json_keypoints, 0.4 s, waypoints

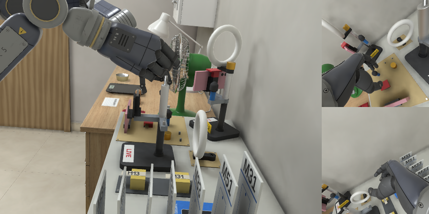R 633 -70 326, 36 78 -50, 91 -42 0, 23, tips 15 20 125, 15 73 126, 7 44 74, -10 40 66, -21 39 59. L 548 269 153, -1 1 -100, -97 -22 1, 42, tips 15 -19 124, 23 -75 125, 6 -75 125, -10 -40 66, -21 -39 60. Camera 734 -658 453, -15 92 -35, 98 20 9
{"right": {"points": [589.2, -164.4, 386.3, 613.0, -61.1, 326.0, 652.4, -79.4, 325.8], "thumb": [14.7, 20.0, 124.7], "index": [14.7, 73.2, 125.7], "middle": [6.6, 43.7, 74.1], "ring": [-9.8, 40.2, 65.8], "little": [-21.5, 39.1, 59.4]}, "left": {"points": [549.5, 267.4, 273.4, 518.1, 262.2, 153.6, 578.2, 276.0, 153.2], "thumb": [15.0, -18.7, 124.2], "index": [23.3, -75.4, 125.4], "middle": [5.9, -75.4, 124.9], "ring": [-9.9, -40.3, 65.9], "little": [-21.0, -39.1, 59.8]}}

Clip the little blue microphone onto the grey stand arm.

{"right": {"points": [589.4, -164.1, 386.4, 613.2, -60.9, 326.1, 652.6, -79.2, 325.9], "thumb": [14.5, 20.1, 124.7], "index": [14.6, 72.9, 125.7], "middle": [6.5, 43.8, 74.3], "ring": [-9.9, 40.6, 65.8], "little": [-21.4, 39.3, 59.9]}, "left": {"points": [594.7, 347.0, 203.8, 564.0, 340.6, 84.0, 624.5, 353.1, 83.7], "thumb": [15.1, -18.6, 124.2], "index": [23.3, -75.5, 125.3], "middle": [5.9, -75.4, 124.8], "little": [-21.2, -39.3, 59.5]}}
